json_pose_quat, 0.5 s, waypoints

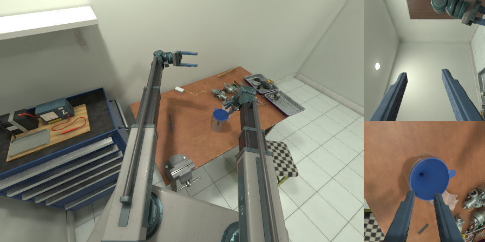R 719 -86 994, 32 18 -93, 84 40 37, 30. L 834 170 1242, -7 -99 11, -11 -10 -99, 55. Camera 36 22 1672, 60 17 -78, 28 -96 0
{"right": {"position": [0.719, -0.086, 0.994], "rotation": [0.086, 0.524, 0.831, 0.166], "gripper": 0.030}, "left": {"position": [0.834, 0.170, 1.242], "rotation": [0.063, 0.011, -0.666, 0.743], "gripper": 0.055}}

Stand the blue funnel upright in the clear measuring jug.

{"done": true}
